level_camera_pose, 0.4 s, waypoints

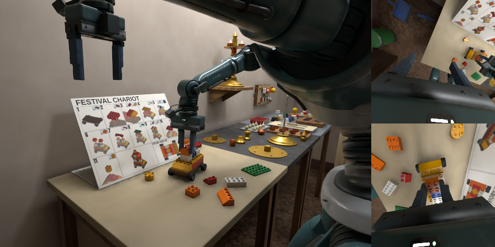R 10 250 748, -1 100 -2, -88 0 48, 30. L -180 1 480, -1 100 1, 48 0 88, 88. Base. Camera 346, 1 21 98, 100 -3 0
R503562437499600498412500548030 L455500370499600501548500588088 B500500500

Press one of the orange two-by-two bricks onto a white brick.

R503563437499600497412501548000
